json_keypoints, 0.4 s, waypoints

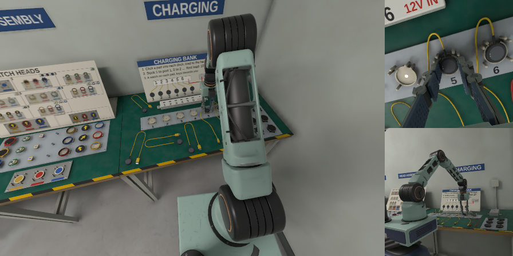R 601 -32 37, 2 0 -100, 12 -99 1, 32. Base. Camera -9 127 650, 61 -7 -79, -11 -99 0
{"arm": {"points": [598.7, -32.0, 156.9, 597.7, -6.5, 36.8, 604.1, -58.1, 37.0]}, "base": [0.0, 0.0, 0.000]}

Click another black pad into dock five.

{"arm": {"points": [599.8, -32.1, 154.9, 597.2, -1.4, 34.8, 604.8, -63.2, 35.0]}}
